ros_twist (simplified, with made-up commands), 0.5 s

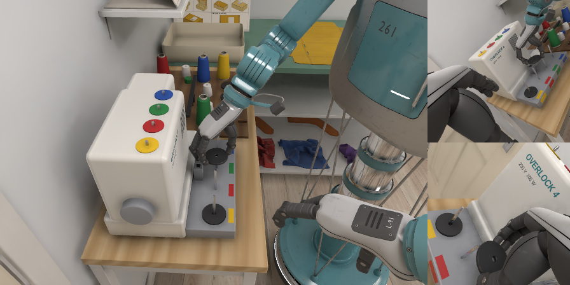R 505 -88 135, -1 0 -100, 100 3 -1, 49, tips 15 14 124, 21 78 125, 4 78 125. L 497 237 254, -4 -26 -96, -52 83 -21, 96, tips 15 12 123, 21 -106 124, 4 -106 125. Base. Camera 722 368 624, -31 -68 -66, -91 42 0

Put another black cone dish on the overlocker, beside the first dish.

right_twist: {linear: {x: 0.022, y: 0.041, z: -0.008}, angular: {x: 0.00, y: 0.00, z: 0.00}}
right_gripper: {position: 0.035}
right_thumb: {thumb_x: 0.000, thumb_y: 0.000, thumb_z: 0.000}
right_index: {index_x: 0.000, index_y: 0.000, index_z: 0.000}
right_middle: {middle_x: 0.000, middle_y: 0.000, middle_z: 0.000}
left_twist: {linear: {x: 0.000, y: 0.000, z: 0.000}, angular: {x: 0.00, y: 0.00, z: 0.00}}
left_gripper: {position: 0.096}
left_thumb: {thumb_x: 0.000, thumb_y: 0.000, thumb_z: 0.000}
left_index: {index_x: 0.000, index_y: 0.000, index_z: 0.000}
left_middle: {middle_x: 0.000, middle_y: 0.000, middle_z: 0.000}
cmd_vel: {linear: {x: 0.000, y: 0.000}, angular: {z: 0.000}}
